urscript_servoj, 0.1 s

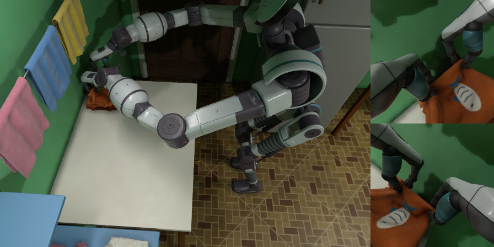R joints 96 37 -70 75 -126 41 -151, 982 -168 877, 22 15 -96, 93 26 25, 2, tips 22 37 153, 28 60 154, 5 60 154. L joints 100 20 -77 70 44 -45 42, 983 -46 874, 20 -16 -97, -93 29 -24, 1, tips 22 -38 153, 29 -61 154, 7 -59 154. Torso joints 416. Base. Camera 459 951 1963, 1 -59 -81, -100 -4 1
servoj([1.6739, 0.6513, -1.2294, 1.3146, -2.2038, 0.7116, -2.6436]) # right
rq_move(251) # right
set_thumb([0.022, 0.037, 0.153]) # right
set_index([0.028, 0.060, 0.154]) # right
set_middle([0.005, 0.060, 0.154]) # right
servoj([1.7433, 0.3528, -1.3371, 1.2133, 0.7689, -0.7810, 0.7371]) # left
rq_move(253) # left
set_thumb([0.022, -0.038, 0.153]) # left
set_index([0.029, -0.061, 0.154]) # left
set_middle([0.007, -0.059, 0.154]) # left
set_torso([0.416])
set_base([0.000, 0.000, 0.0000])

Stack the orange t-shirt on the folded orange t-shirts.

servoj([1.6705, 0.6472, -1.2305, 1.3011, -2.2011, 0.7013, -2.6516]) # right
rq_move(255) # right
set_thumb([0.024, 0.065, 0.144]) # right
set_index([0.029, 0.042, 0.146]) # right
set_middle([0.006, 0.052, 0.150]) # right
servoj([1.7389, 0.3456, -1.3370, 1.1981, 0.7661, -0.7709, 0.7322]) # left
rq_move(255) # left
set_thumb([0.024, -0.065, 0.144]) # left
set_index([0.029, -0.042, 0.146]) # left
set_middle([0.007, -0.051, 0.149]) # left
